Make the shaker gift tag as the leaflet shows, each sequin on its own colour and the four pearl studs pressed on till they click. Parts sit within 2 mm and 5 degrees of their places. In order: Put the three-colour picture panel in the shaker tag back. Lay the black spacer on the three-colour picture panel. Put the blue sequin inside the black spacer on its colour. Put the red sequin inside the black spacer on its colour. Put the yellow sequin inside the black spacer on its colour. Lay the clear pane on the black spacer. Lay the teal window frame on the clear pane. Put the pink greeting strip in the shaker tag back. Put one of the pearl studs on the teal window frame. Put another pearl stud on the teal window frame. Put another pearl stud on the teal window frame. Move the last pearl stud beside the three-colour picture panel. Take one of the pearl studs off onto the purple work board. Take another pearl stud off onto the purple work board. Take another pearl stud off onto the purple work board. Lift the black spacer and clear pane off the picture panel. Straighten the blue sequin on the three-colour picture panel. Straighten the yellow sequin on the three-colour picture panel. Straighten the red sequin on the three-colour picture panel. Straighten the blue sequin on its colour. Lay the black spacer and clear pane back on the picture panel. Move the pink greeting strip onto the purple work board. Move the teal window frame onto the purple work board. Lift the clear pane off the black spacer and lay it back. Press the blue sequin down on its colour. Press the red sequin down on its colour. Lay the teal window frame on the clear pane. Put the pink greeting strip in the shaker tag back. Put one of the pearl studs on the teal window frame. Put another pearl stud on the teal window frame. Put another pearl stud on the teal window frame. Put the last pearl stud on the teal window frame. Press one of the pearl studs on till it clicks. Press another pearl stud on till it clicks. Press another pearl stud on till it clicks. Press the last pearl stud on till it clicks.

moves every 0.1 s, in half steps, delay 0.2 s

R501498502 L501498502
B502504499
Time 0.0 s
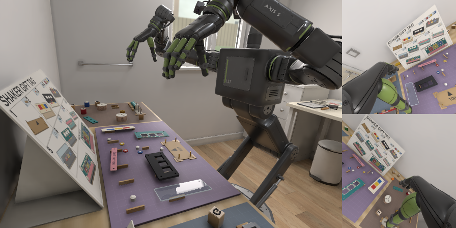C518 R469509482500600500414500448096t515488623i521606624m504606625r487607622l472604602e488496563 L510512377500600500586500551096t515512623i521394624m504394625r487393622l472396602e593502369

B507513495
B515526489
R504498489 B521538484
B526547482
B529552480
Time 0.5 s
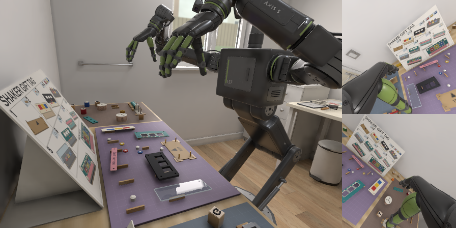C518 R468509478500600500413500450096t515488623i521606624m504606625r487607622l472604602e489496558 L507511372500600499587500549096t515512623i521394624m504394625r487393622l472396602e591502363

B530552479
B527548480
B523541483
B517531487
B511519492
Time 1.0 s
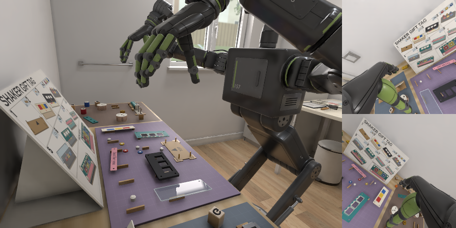C518 R467509454500600501410501457096t515488623i521606624m504606625r487607622l472604602e494496536 L498512346501600500590499543096t515512623i521394624m504394625r487393622l472396602e581502334

hold
hold
hold
hold
hold
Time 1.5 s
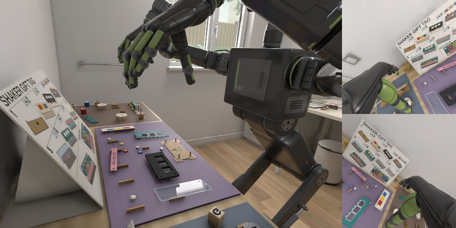C518 R467509451500600500409500459096t515488623i521606624m504606625r487607622l472604602e496496529 L495511342500600500591500541096t515512623i521394624m504394625r487393622l472396602e577502324

hold
hold
hold
hold
hold
